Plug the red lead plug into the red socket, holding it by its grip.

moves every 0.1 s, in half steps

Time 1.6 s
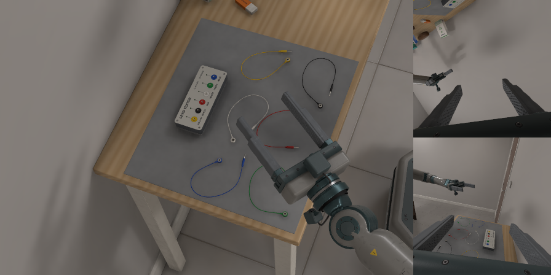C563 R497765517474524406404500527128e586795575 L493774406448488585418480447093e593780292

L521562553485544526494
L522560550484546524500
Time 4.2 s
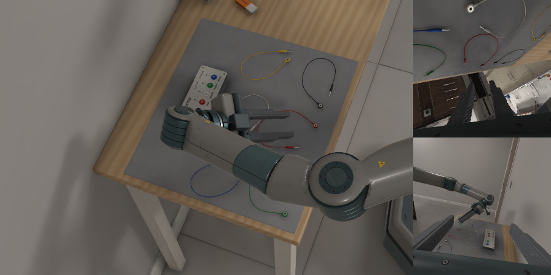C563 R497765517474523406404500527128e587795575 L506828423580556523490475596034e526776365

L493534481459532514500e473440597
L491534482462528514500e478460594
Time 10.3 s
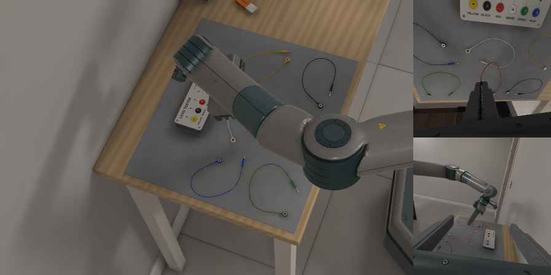C563 R497765517474523406404500527128e587795575 L489829430538592498516496599004e522753371

L426468543511506548500e500458504
L426472543511506548500
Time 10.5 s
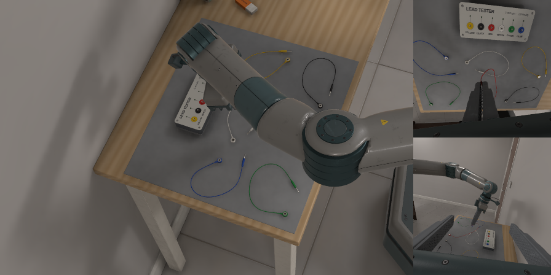C563 R497765517474523406404500527128e587795575 L483826434526597500518495598004e523749371

L427476542511506548500
L431480540512506549500
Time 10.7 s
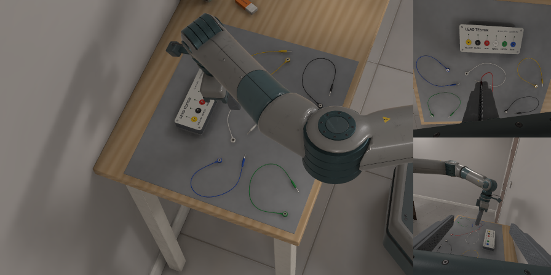C563 R497765517474523406404500527128e587795575 L478825436516599502520495598004e523746371

L433484537512506549500
L441488534513506548500
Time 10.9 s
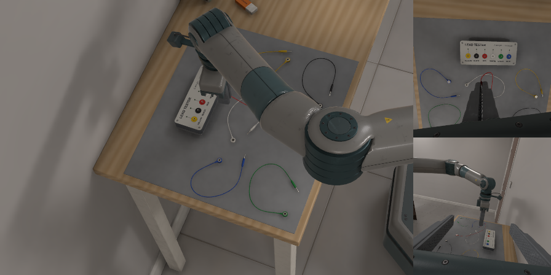C563 R497765517474523406404500527128e587795575 L472824440501600504522495597004e523744370

L446492531512506546500
L453496527511506548500
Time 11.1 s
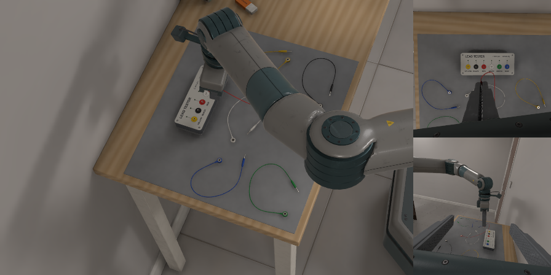C563 R497765517474523406404500527128e587795575 L466823443485598509525495597004e523744368

L458500524511506548500
L468504520512506549500
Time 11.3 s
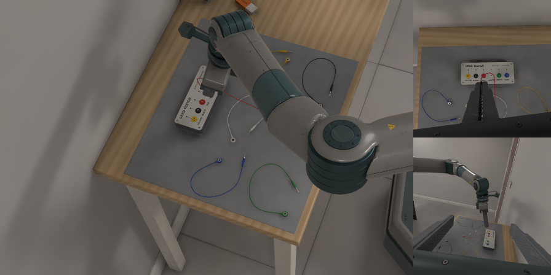C563 R497765517474523406404500527128e587795575 L463823445475596511527496596004e524743365

L476510515512506549500
L484516512511506548500
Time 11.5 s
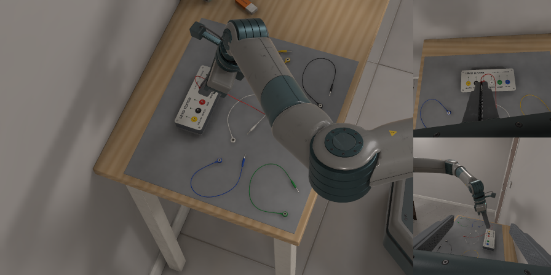C563 R497765517474523406404500527128e587795575 L460824446458590515529498596004e525744362

L489518509511506545500
L495522508510506539500
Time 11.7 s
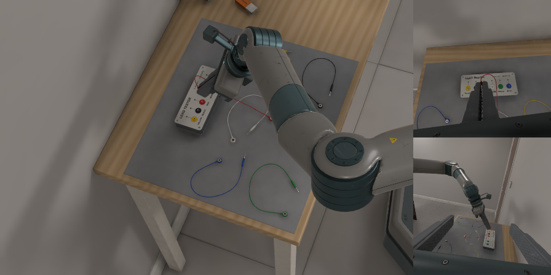C563 R497765517474523406404500527128e587795575 L459826447447583518531499595004e525747359

L499524506509504530500
L502526503e500530493
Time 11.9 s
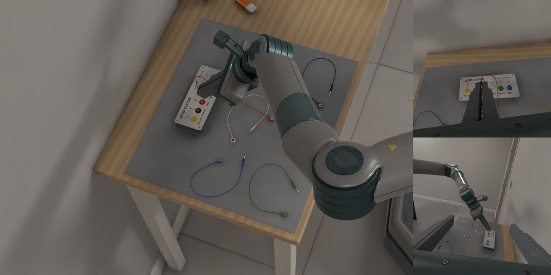C563 R497765517474523406404500527128e587795575 L459829448441578521532499595004e526750357

L503526501503502508500e498518504
L502518499e499510506
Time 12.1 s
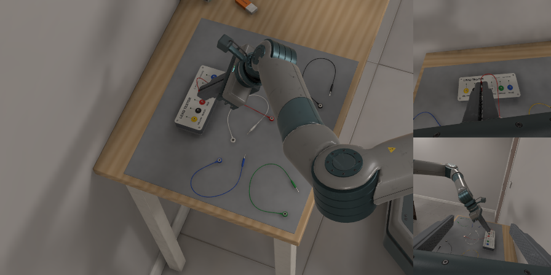C563 R497765517474523406404500527128e587795575 L459831448440577521533499594004e526752357

hold
hold
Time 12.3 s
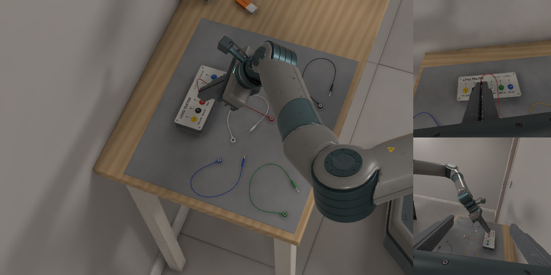C563 R497765517474523406404500527128e587795575 L458832448440577522533500594004e526752357

hold
hold
L502500499
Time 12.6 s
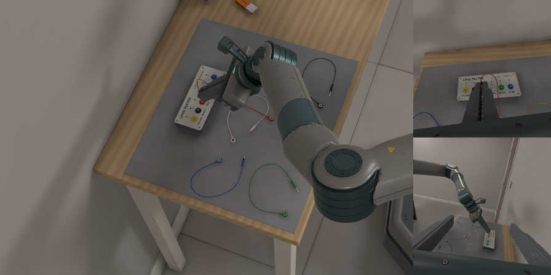C563 R497765517474523406404500527128e587795575 L459832448440577522533500594004e526752357

L502504499
L503508501
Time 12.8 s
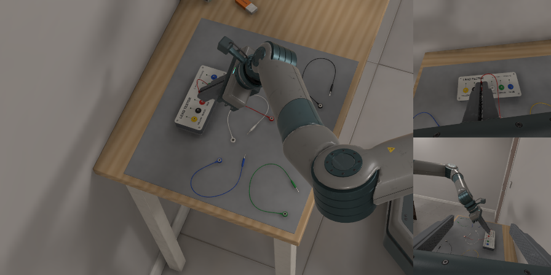C563 R497765517474523406404500527128e587795575 L458832448440577521533500594004e526752357

L503508501
L503510501
